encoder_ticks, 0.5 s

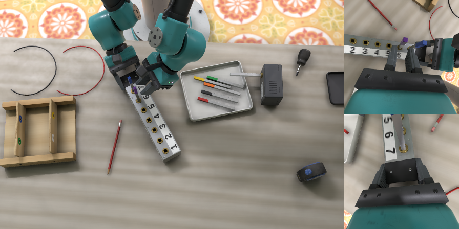R joints -13 51 115 5 -34 154, 672 -74 24, 73 34 -60, 42 -91 0, 60. L joints -15 53 80 35 29 -82, 733 -24 116, 28 -65 -71, -91 -41 1, 23. Camera 1185 68 1140, -33 -2 -94, 5 100 -3
1905,2633,3358,2102,1660,3795,60,1875,2647,2961,2445,2380,1117,23

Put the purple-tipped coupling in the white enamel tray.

1905,2635,3355,2108,1661,3791,50,1863,2663,2936,2432,2382,1140,23
